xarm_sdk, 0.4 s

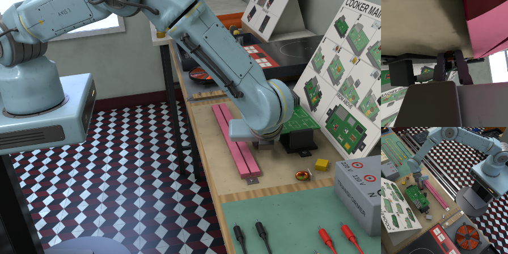R 604 -219 16, 18 62 -76, -96 27 0, 19. Camera 383 -993 469, 6 89 -45, 99 -12 -10
arm.set_servo_cartesian([603.5, -218.9, 15.9, -179.8, 40.3, -105.7])
arm.set_gripper_position(225)

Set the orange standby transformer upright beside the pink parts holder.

arm.set_servo_cartesian([602.6, -219.7, 29.4, -177.6, 40.0, -103.2])
arm.set_gripper_position(0)
